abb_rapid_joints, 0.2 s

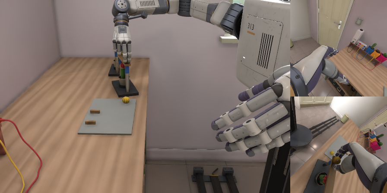R joints 118 83 -119 90 130 -81 -79, 447 -439 171, 0 0 -100, 14 99 0, 26, tips 15 26 125, 23 67 125, 6 66 125, -9 41 66, -21 39 59. L joints 12 49 40 138 65 -99 81, 432 368 325, 53 -58 -62, -73 -68 1, 96, tips 15 12 123, 21 -106 124, 4 -106 125, -13 -107 122, -28 -104 102. Torso joints 670. Base. Camera 650 683 513, -22 -88 -42, -97 25 0
T_ROB_R: MoveAbsJ [118.4,82.9,-119.2,90.2,129.6,-80.8,-79.2], vmax, fine, tool0;
T_ROB_R: g_MoveTo 26.0;
T_ROB_R: Set_thumb [15.1,25.7,124.7];
T_ROB_R: Set_index [23.4,67.0,125.4];
T_ROB_R: Set_middle [6.2,66.4,125.2];
T_ROB_R: Set_ring [-9.5,40.6,65.9];
T_ROB_R: Set_little [-21.5,39.1,59.4];
T_ROB_L: MoveAbsJ [11.9,49.4,40.3,138.3,64.6,-98.7,80.7], vmax, fine, tool0;
T_ROB_L: g_MoveTo 96.0;
T_ROB_L: Set_thumb [15.0,12.0,123.1];
T_ROB_L: Set_index [21.1,-105.7,124.2];
T_ROB_L: Set_middle [4.0,-106.2,125.3];
T_ROB_L: Set_ring [-12.6,-106.9,121.5];
T_ROB_L: Set_little [-28.2,-104.4,102.2];
Set_torso [670.0];
Set_base [0.0,0.0,0.0];

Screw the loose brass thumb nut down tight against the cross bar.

T_ROB_R: MoveAbsJ [119.7,89.4,-117.3,97.5,122.0,-72.0,-59.7], vmax, fine, tool0;
T_ROB_R: g_MoveTo 10.2;
T_ROB_R: Set_thumb [15.1,30.7,123.2];
T_ROB_R: Set_index [23.3,66.2,124.4];
T_ROB_R: Set_middle [6.2,65.6,124.2];
T_ROB_R: Set_ring [-10.0,40.6,63.4];
T_ROB_R: Set_little [-21.0,39.1,56.9];
T_ROB_L: MoveAbsJ [11.9,49.3,40.4,138.4,64.7,-98.8,80.7], vmax, fine, tool0;
Set_base [0.0,-0.1,0.0];
